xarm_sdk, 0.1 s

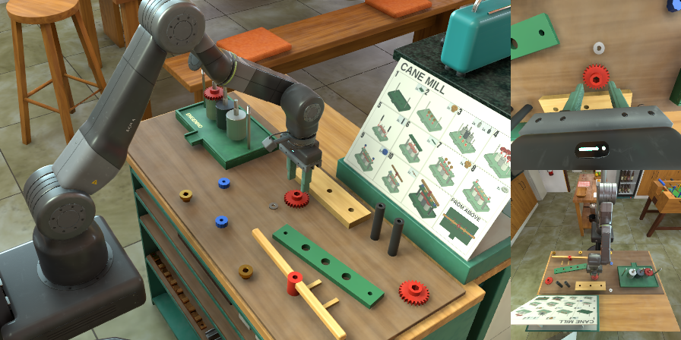R 614 -81 78, 1 0 -100, 0 100 0, 46. Base. Camera -90 -961 1019, 43 65 -63, 84 -54 1
arm.set_servo_cartesian([613.7, -80.9, 78.3, 179.8, 0.3, 180.0])
arm.set_gripper_position(358)
base.move(0.0, 0.0, 0.0)

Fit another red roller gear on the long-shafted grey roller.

arm.set_servo_cartesian([613.5, -81.2, 71.5, 179.8, 0.4, 180.0])
base.move(0.0, 0.1, 0.0)
